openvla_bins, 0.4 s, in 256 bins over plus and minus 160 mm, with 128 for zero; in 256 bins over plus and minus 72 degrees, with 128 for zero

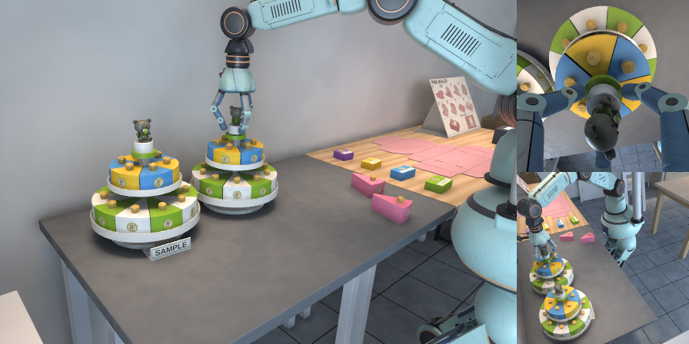R -58 -121 1023, -4 94 34, 100 5 -2, 47, tips 0 -31 146, 28 16 146, -27 16 146. Base. Camera 455, 5 -94 -34

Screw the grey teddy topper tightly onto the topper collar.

128 128 128 132 50 100 85 128 128 128 128 128 128 128 128 128 128 128 128
